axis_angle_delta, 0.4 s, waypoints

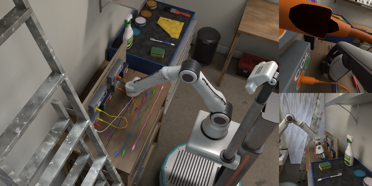R 680 -108 -2, 35 -8 -93, -21 -98 0, 0, tips 25 56 153, 27 82 155, 9 64 89, -14 61 79, -31 60 72. Base. Camera 177 1174 1737, 20 -58 -79, -92 -38 5

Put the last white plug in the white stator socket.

position: -0.8 0.1 2.1; rotation: -0.64 -0.52 0.56 0.1; thumb: 0.0 0.7 -0.3; index: 0.1 -0.7 -0.3; middle: 0.0 0.0 -0.1; ring: 0.0 0.0 0.0; little: 0.0 0.0 -0.1
base: 0.0 0.0 0.0
